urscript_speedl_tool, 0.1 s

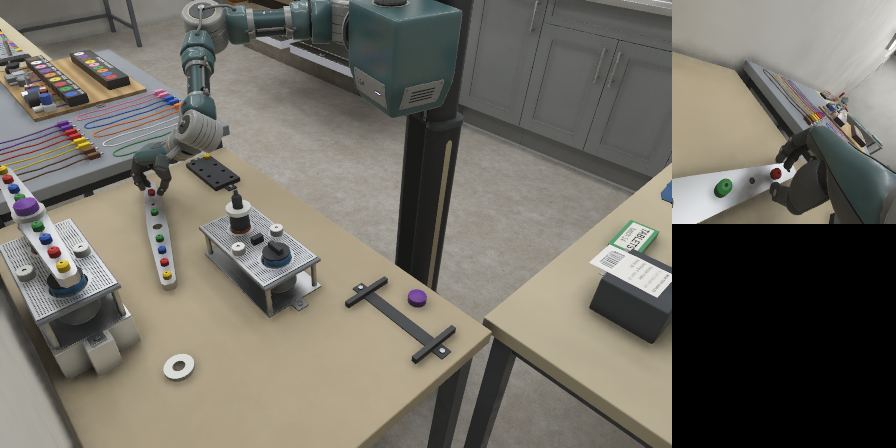R -427 617 961, -24 96 12, -91 -27 33, 25, tips 15 27 124, 24 67 125, 6 66 125, -10 40 66, -21 39 59. Base. Camera 1458, -1 60 80, 100 1 0

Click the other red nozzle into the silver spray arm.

speedl(in_tool([0.001, 0.002, 0.018, -0.05, 0.03, 0.01]), a=5)
rq_move(190)
set_thumb([0.000, 0.000, 0.000])
set_index([0.000, 0.000, 0.000])
set_middle([0.000, 0.000, 0.000])
set_ring([0.000, 0.000, 0.000])
set_little([0.000, 0.000, 0.000])
set_base([0.000, 0.000, 0.00])
